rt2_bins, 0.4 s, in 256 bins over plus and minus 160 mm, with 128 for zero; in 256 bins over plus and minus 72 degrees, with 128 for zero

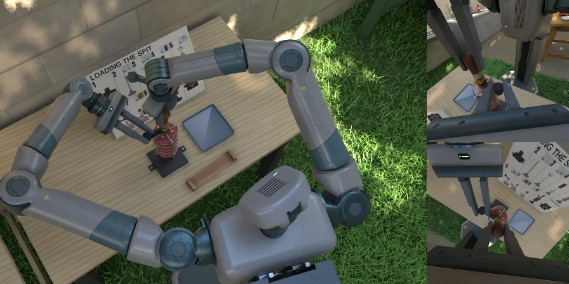R 496 184 1081, 0 0 -100, 71 -71 0, 31. L 474 245 1023, -48 -66 -58, -81 59 0, 27. Base. Camera -117 276 2338, 36 -16 -92, -27 -96 6

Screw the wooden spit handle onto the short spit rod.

0 128 127 128 128 128 47 255 128 128 128 128 128 128 255 128 128 128
